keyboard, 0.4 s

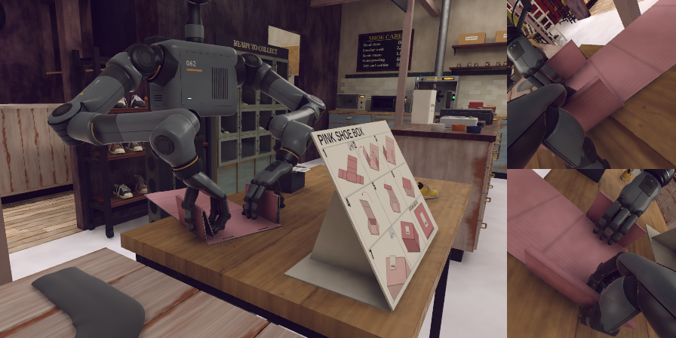R -120 291 753, -15 98 -11, 81 19 55, 26, tips 17 29 122, 26 70 123, 6 72 123, -15 70 120. L 36 300 914, 2 100 1, 82 -2 57, 96, tips 17 13 122, 29 -107 123, 6 -108 124, -18 -107 121. Base. Camera 1119, 0 20 98, 100 -1 0

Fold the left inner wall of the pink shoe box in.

R> a7 s4 i5 l7 z4 thumb 0 -3 0 index 0 3 0 middle 0 -2 0 L> a1 s1
